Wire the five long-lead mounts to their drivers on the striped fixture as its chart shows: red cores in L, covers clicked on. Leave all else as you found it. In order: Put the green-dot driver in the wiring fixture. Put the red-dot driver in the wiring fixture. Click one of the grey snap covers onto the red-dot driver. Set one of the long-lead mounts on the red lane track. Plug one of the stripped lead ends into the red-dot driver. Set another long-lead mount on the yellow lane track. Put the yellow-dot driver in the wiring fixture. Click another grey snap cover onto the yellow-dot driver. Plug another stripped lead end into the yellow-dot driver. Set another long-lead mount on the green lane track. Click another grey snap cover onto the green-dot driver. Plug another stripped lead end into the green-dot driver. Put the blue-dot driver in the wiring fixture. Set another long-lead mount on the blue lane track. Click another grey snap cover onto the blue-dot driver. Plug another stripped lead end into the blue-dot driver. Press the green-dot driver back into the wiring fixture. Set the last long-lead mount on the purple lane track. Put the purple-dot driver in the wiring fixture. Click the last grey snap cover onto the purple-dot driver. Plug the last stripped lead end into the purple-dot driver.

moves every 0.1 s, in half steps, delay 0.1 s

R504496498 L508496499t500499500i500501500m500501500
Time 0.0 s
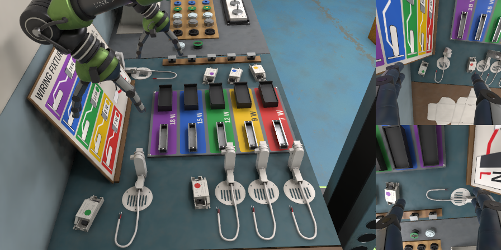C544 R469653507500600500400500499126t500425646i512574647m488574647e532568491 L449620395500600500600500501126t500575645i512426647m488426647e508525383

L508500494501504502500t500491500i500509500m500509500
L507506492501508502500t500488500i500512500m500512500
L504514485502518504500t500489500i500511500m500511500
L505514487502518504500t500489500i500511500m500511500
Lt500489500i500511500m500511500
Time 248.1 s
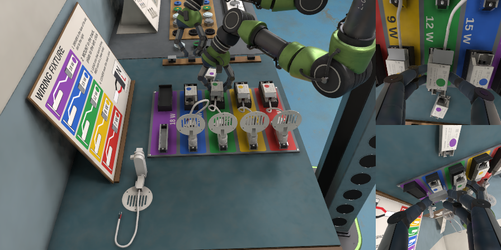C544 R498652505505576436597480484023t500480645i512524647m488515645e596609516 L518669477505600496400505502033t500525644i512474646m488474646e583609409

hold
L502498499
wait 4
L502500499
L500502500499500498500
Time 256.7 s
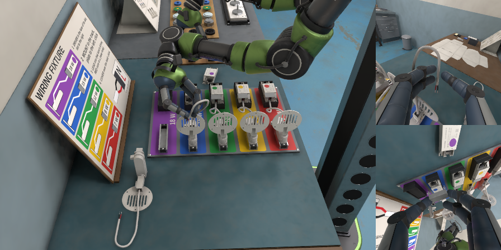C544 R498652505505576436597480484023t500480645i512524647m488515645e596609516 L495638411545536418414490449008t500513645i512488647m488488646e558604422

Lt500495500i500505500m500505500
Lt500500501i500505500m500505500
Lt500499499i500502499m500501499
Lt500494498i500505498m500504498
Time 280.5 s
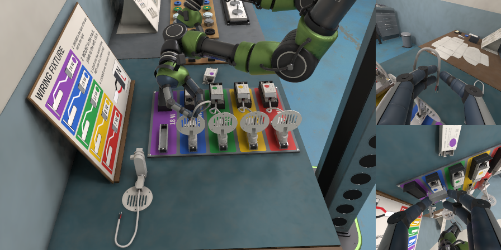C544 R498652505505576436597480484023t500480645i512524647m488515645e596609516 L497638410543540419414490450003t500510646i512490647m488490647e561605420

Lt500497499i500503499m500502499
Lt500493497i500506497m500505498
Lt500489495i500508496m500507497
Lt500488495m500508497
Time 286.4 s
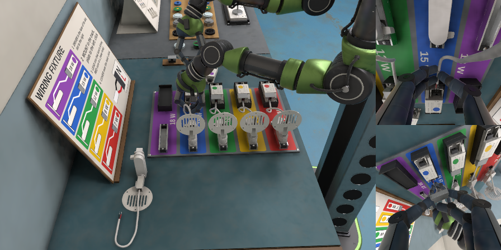C544 R498649484505576436597480484014t500483644i512525647m488503640e599609515 L495675457495599512400495501000t500507644i512492647m488492646e588609404

L502500514
L501500517
L501498517
L500498520
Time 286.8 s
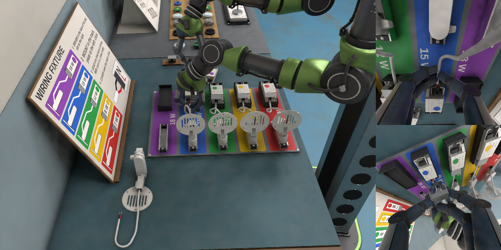C544 R498649483505576436597480484014t500483644i512525647m488503640e599609515 L495675459495599511400495501000t500507644i512491647m488493646e587609405

L501498522
hold
Rt500516494i500470488 L501498513
L502498504
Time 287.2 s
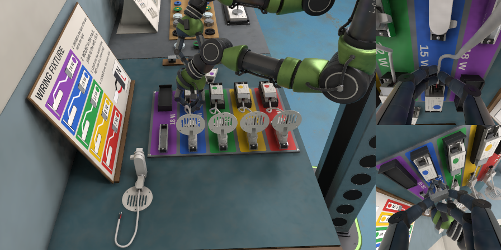C544 R498649483505577436597480484014t500483644i512525647m488503640e599609515 L495675460495599511400495501000t500507644i512491647m488493646e586609405

L501498497
L501498497
L500498496
hold
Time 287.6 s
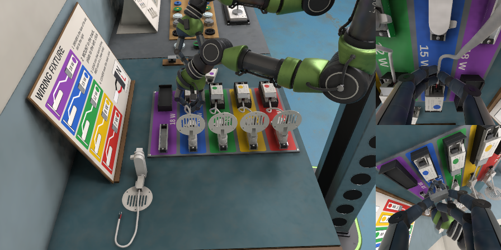C544 R498649484505576436597480483014t500483644i512525647m488503640e599609515 L495675460495599512400495501000t500507644i512491647m488493646e586609405

hold
hold
hold
hold
Rt500520492i500468486m500498499 L502498499t500479488i500520490m500518491
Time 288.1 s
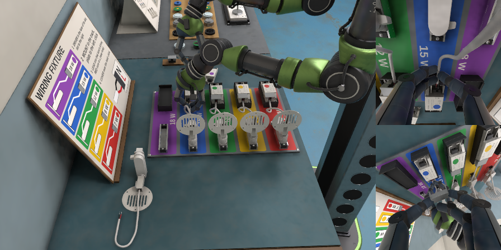C544 R498649484505576436597480484014t500483644i512525647m488503640e599609515 L495675460495599512400495501000t500507644i512491647m488493646e587609405

Rt500523490i500466485m500496498 Lt500491494i500509494m500506496
Rt500524490i500465484m500495498 L502496499t500515501i500486500m500484501
Rt500524489 Lt500528502i500471500m500470501
Ri500464483 L504496498t500535502i500470500m500469501
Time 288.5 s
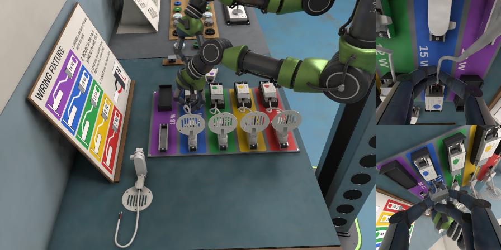C544 R498649484505576436597480484012t500484644i512526647m488499639e599609515 L495675460495599512400495501008t500512644i512487646m488487646e587609405

Rt500523490 L502492499t500525501i500477500
L500476500501500502500t500512499i500490499
Rt500522490i500465484m500501500 L491460500501498506500t500503500
R501502497 L471448498503492521500
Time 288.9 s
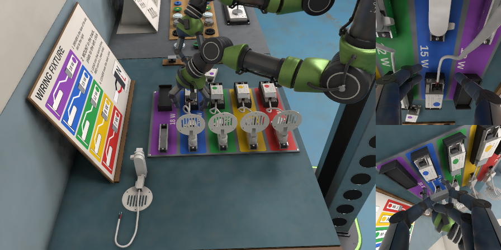C544 R498649484505576436597480484011t500484644i512526647m488497638e599609515 L495673460494599512400494501064t500541645i512460647m488460647e587609405

R499506494t500521491i500465485m500502501 L445444499508484536500
R495520478500498500500 L412442496513480553500
R490536463501498497500 L387438492522478563500
R484556446500498496500 L371438477530484566500
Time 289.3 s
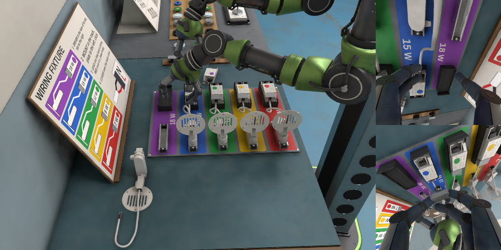C544 R498651482505576436597480484012t500484644i512526647m488499639e598609515 L484663459472595515404473491064t500541646i512460647m488460647e588609404

R482568436500498496500 L370440460537490562500
R484568435 L390452431544498553500
R487562442499498498500 L412462408546504543500
R492546458 L444478391545510532500
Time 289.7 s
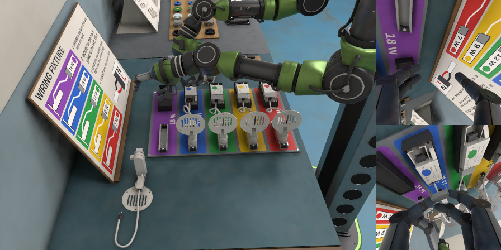C544 R495662472508576436596477485012t500484645i512526647m488499639e593609514 L462654452442575531418447477064t500541646i512460647m488460647e587609405

R497530473 L470492386544514524500
R500518485500500500500 L487500383541516519500
L499508371543522511500
R501504497 L514520356545530502500
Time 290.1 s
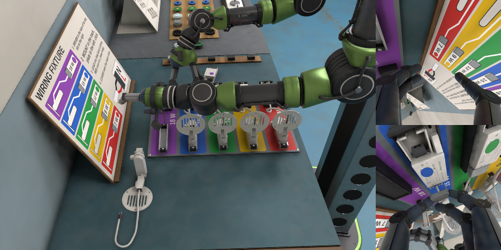C544 R494667467509576436596477486012t500484645i512526647m488499639e590609513 L456652434437556553424443469064t500541646i512460647m488460647e588609405

L526532343541540484500
L530536339533548465500
L524530340519552445500
L513520340506552431500
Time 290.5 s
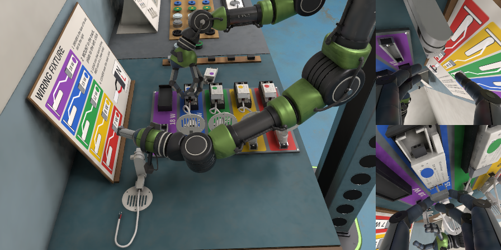C544 R493668467509576436596477486012t500484645i512526647m488499639e590609513 L459657409456546577413457476064t500541646i512460647m488460647e577609402

L503510360497544431500
L497506392491532442500
L496506434492520462500
L499506468
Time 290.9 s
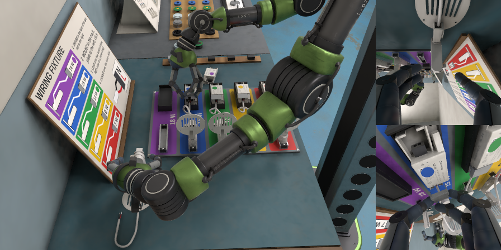C544 R493668466509576436596477486012t500484645i512526647m488499639e590609513 L460661387494555583400491498064t500541646i512460647m488460647e552601385

hold
L502500499497502497500
hold
hold
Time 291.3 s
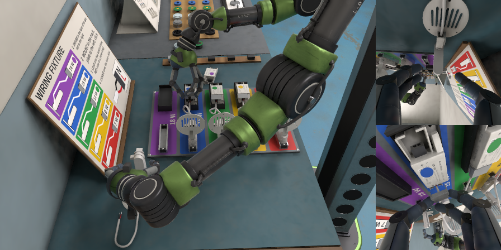C544 R494668467509576436596477486012t500484645i512526647m488499639e590609513 L460661384499557582400497501064t500541646i512460647m488460647e546597381

hold
L501498502
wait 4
Rt500520491i500465484 L502498504
R502500504 L502496505
hold
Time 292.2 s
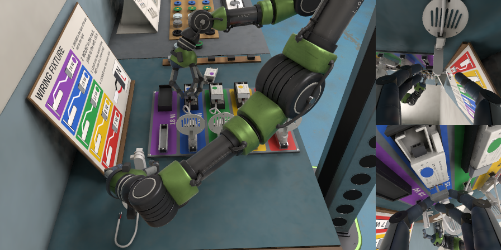C544 R493668467509576436596477486012t500484645i512526647m488499639e590609513 L460662384500557582400497501064t500541646i512460647m488460647e546597381

hold
hold
R503498501
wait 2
R503500501
R502502504502500499500
R500506504502502499500
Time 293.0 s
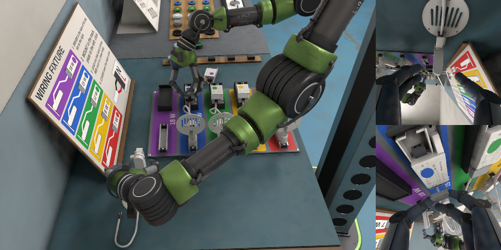C544 R493668467509576436596477486012t500483644i512525647m488499639e590609513 L460661385500557582400497501064t500541646i512460647m488460647e546597381

R501510506504502498500
R500516504
R502518504
R502520504
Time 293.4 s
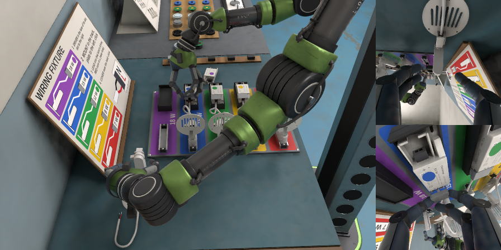C544 R493670467509577437596476485012t500483644i512525647m488499639e589609513 L460661385500557582400497501064t500541646i512460647m488460647e546597381

R503520503
R503520501
R503522501
R503526501t500521491i500464483m500498499
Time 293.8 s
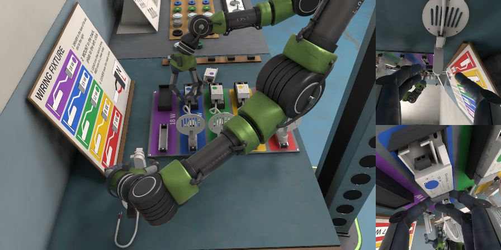C544 R493673468509577437596476485012t500484644i512526647m488499639e589608513 L460661385500557582400497501064t500541646i512460647m488460647e546597381

R504528500t500521491i500462482m500497499
R504526500t500526485i500468489m500497499
R505522502
R505514502
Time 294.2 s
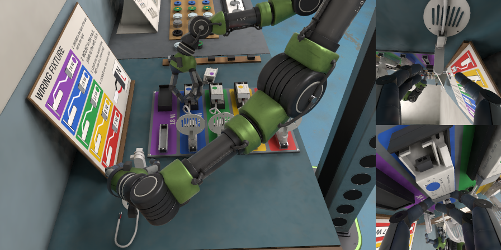C544 R493673468509577436596477485012t500485644i512527647m488501639e588608513 L461661385499557582400497501064t500541646i512460647m488460647e546597381

R507508501
R509504500
R509504500503502501500 L501498502
hold
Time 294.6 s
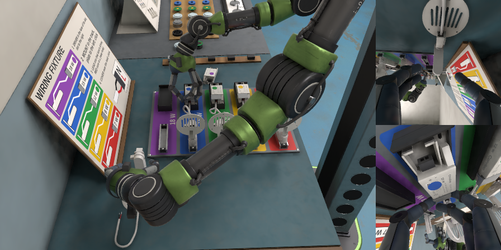C544 R493673468509577437596476485011t500486643i512528647m488501639e588608513 L460662385500557582400497501064t500541646i512460647m488460647e546597381

R506504499
hold
hold
R507504501500500500500t500517492i500475493m500498499 L502500505t500495500i500505500m500505500
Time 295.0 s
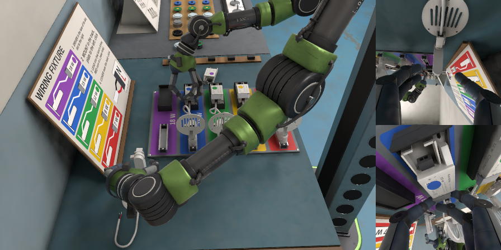C544 R493673468509577437596476484011t500487643i512528647m488501639e588608513 L460661385500557582400497501064t500541646i512460647m488460647e546597381

R507502501t500505499i500492499m500501500 L502504510
Rt500499500i500501500m500502500 L504514523t500495500i500505500m500505500
Rt500497500i500501500m500504500 L506524532500498500500t500495500i500505500m500505500
Rt500497500i500503500m500505500 L506532543t500495500i500505500m500505500
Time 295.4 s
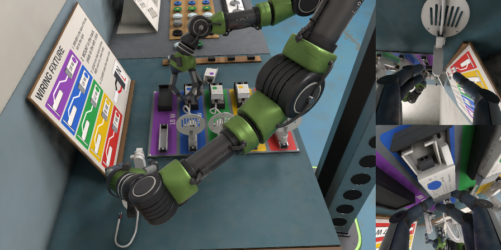C544 R493673468509577437596476484013t500485643i512530648m488500639e589608513 L460662386500557582400497501056t500537646i512464647m488464647e546597381

R504498500t500495500i500504500m500507501 L507534545t500495500i500505500m500505500
R504484500t500483501i500511499m500523505 L506530541500498500500t500494500i500505500m500505500
R503470503499500503500t500470501i500517499m500532507 L505526535t500494500i500505500m500505500
R507458510492498510500t500472502i500517499m500535506 L504518523t500494500i500505500m500505500
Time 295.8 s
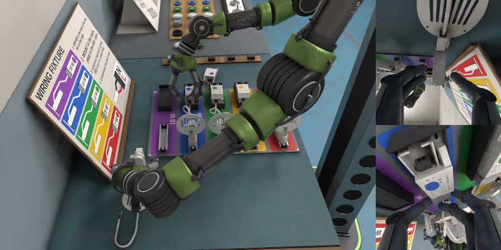C544 R493673468509577437596476484026t500478643i512534648m488509641e589609513 L461668393499557582400497501045t500531646i512469647m488469647e547598384

R511454519486496522500t500484501i500510499m500525503 L502510514t500494500i500505500m500505500
R518456534479496540500i500502500 Lt500494500i500505500m500505500
R524458548477500556500i500498500m500507500 Lt500494500i500505500m500505500
R529462559485508568500 Lt500494500i500505500m500505500
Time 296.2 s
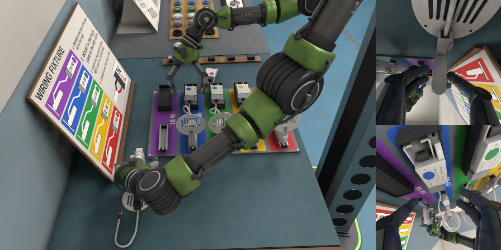C544 R494666470502574432598486487076t500453645i512549647m488543647e596609514 L461671396499557582400498500032t500524646i512475647m488475647e547599385

R531462567497516572500i500498500 Lt500494500i500505500m500505500
R532468571516524570500 Lt500499500i500505500m500505500
R531472574531530563500 Li500502500m500501500
R531480567539532548500 Lt500487495i500508497m500509497
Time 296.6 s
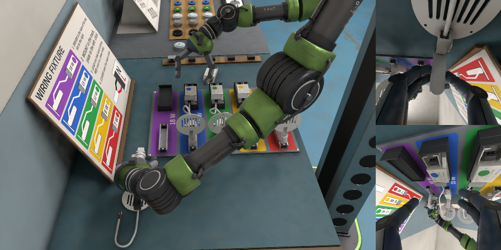C544 R498659480470566431595524482076t500453645i512546647m488546647e616608515 L461671396499557582400497500023t500520646i512480647m488479647e547599385

R527488560540530535500 Lt500474488i500516494m500517494
R525492555541528528500 L501496502t500467482i500523490m500524490
R526502558551528521500 L502488499i500524490
R532510567564534515500 L502476499499500503500t500471484m500525489
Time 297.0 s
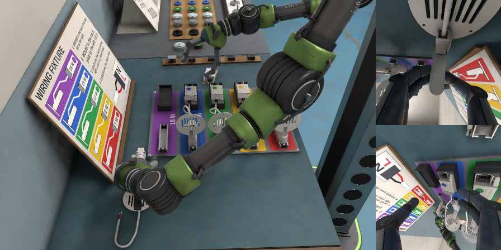C544 R502657491444569454582551475076t500453645i512546647m488546647e631605516 L461671396499557582400497500020t500517645i512480646m488480647e547599385

R535518568571538505500 L500470500498496510500i500525489
R535526568569540493500 L496466506496492520500t500472485
R534534559563540474500 L492472517490482535500
R532542551555538456500 L486482528483472549500
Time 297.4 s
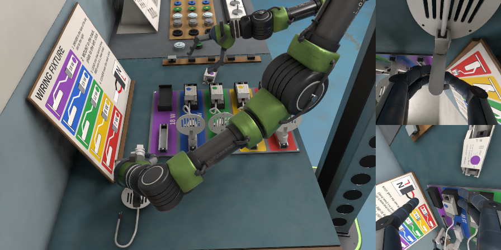C544 R507659503435575494575564481076t500453645i512546647m488546647e636602524 L460667396494558581400493498019t500517644i512480646m488480647e551601387

R528542538540536438500 L486492537475464557500
R526540528525530425500 L486496542467458559500
R520534520510524416500 L489494544456456553500
R514528516500518412500 L493490543445454543500
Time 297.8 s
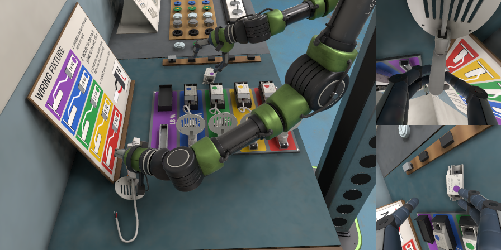C544 R512666511462588527587544478076t500453645i512546647m488546647e626605525 L457665401463561570409462484019t500517644i512480646m488480647e568607398

R509522511492510420500 L497486541438456528500
R504516509488504435500 L499482538435460516500
R502512505490502454500 L501482537433464506500
R500510504492500473500 L505482540428466495500
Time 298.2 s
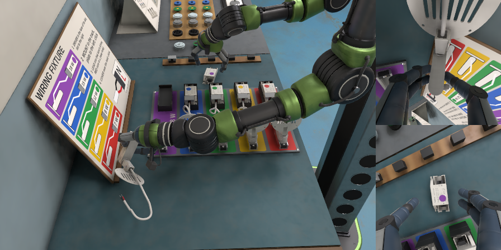C544 R515671514507596526596501471076t500453645i512546647m488546647e610609518 L454663407437569535423439480019t500517644i512480646m488480647e584609405

R501506502496500486500 L511486543425468486500
L519494546428472476500
R501500502 L529504549432476467500
L539516548436478456500
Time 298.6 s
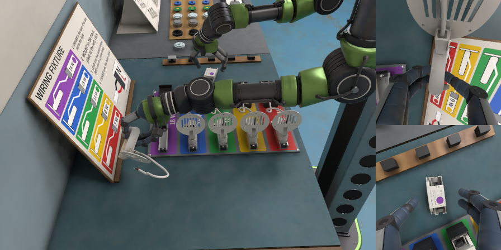C544 R515673514519595523595488471076t500453645i512546647m488546647e605609516 L455661413438578491422438492019t500517644i512480646m488480647e586609406

L552524547443482447500
L563526546452486438500
L567524542460490435500
L567520536469494437500
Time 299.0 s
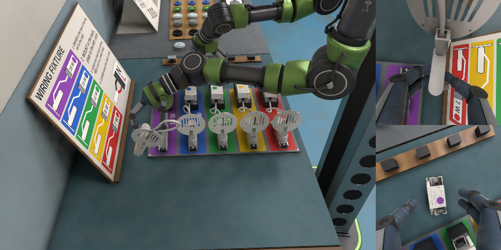C544 R515673514519595523595488471076t500453645i512546647m488546647e605609516 L463665420463583458408460501019t500517644i512480646m488480647e577609409

L557516529478496446500
L539510518487498462500
L524504509492498477500
Lt500472486
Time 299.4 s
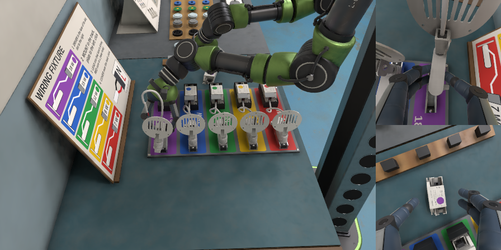C544 R515673514519595523595488471076t500453645i512546647m488546647e605609516 L473668425491582444400490502019t500517644i512480646m488480647e570608414

hold
hold
hold
hold
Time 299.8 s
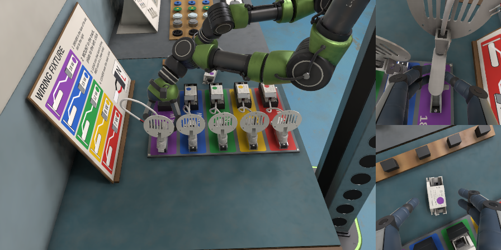C544 R515673514519595523595488471076t500453645i512546647m488546647e605609516 L475669425495582443400495502019t500517644i512480646m488480647e569607415

hold
hold
hold
hold
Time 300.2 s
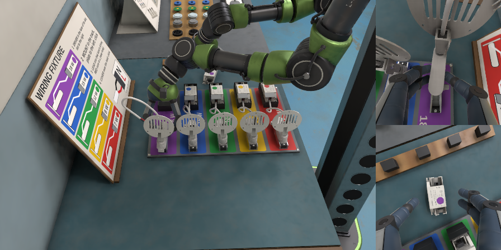C544 R515673514519595523595488471076t500453645i512546647m488546647e605609516 L475669425495582443400495502019t500517644i512480646m488480647e569607415

R501500497 L501500497
hold
L501500497
R502498499 Lt500473487i500526488m500526488
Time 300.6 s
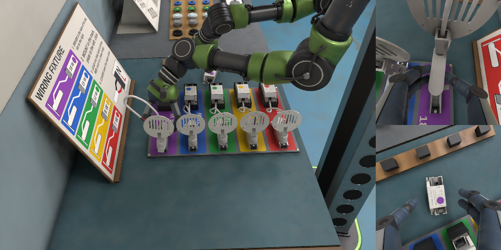C544 R515673514519595523595488471076t500453645i512546647m488546647e605609516 L474669425495582443400495502019t500517644i512480646m488480647e569607415

R502498499
hold
hold
R502502499t500505500i500495500m500495500
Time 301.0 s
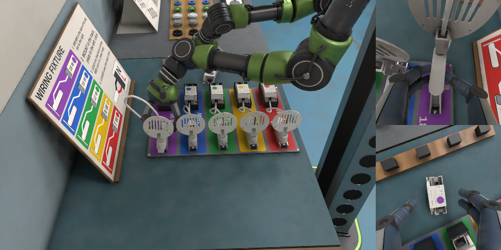C544 R515673514519595523595488471076t500453645i512546647m488546647e605609516 L474669425495582443400495502019t500517645i512481646m488480646e569607415

R502506499
R501518502t500505500i500495500m500495500
R499528503t500505500i500495500m500495500
R499534503t500505500i500495500m500495500
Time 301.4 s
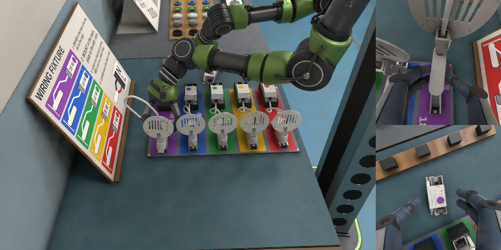C544 R515674514519595523595488471068t500457645i512542647m488542647e605609516 L474669425495582443400495502019t500517645i512481646m488480646e569607415

R501534502t500505500i500495500m500495500
R503526501t500505500i500495500m500495500
R504516500t500505500i500495500m500495500
R502508499t500505500i500495500m500495500
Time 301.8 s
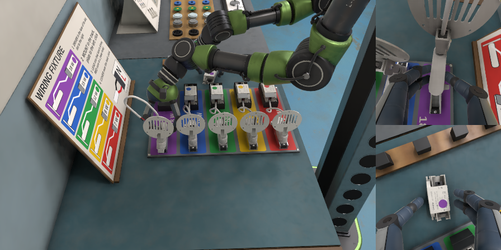C544 R515680515519595523595488471057t500463645i512537647m488536647e604609515 L474669425495582443400495502019t500517645i512481646m488480646e569607415

Rt500505500i500495500m500495500
Rt500505500i500495500m500495500
Rt500505500i500495500m500495500
R502498499t500505500i500495500m500495500
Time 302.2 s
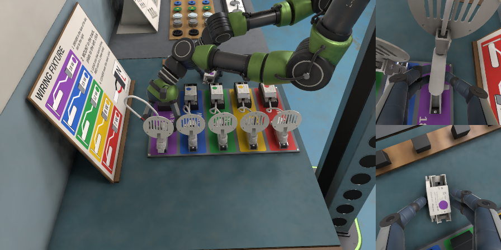C544 R515681515519595523595488471046t500468645i512531647m488531647e603609515 L474669425495582443400495502019t500517645i512481646m488480646e569607415

Rt500505500i500495500m500495500
Rt500505500i500495500m500495500
Rt500501500i500499500m500499500
R502492499t500512496i500491497m500490497
R502482499t500524491i500482494m500481494
